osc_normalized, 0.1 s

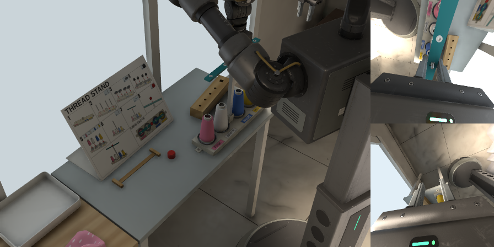R 549 -341 327, 0 0 -100, -99 -17 0, 38. L 449 86 327, 1 0 -100, 93 36 0, 23. Camera -676 965 1309, 63 -38 -68, -51 -86 0

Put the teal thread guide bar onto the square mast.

[0.000, 0.000, 0.000, 0.000, 0.000, 0.000, 0.30, 0.000, 0.000, 0.000, 0.000, 0.000, 0.000, 0.75]
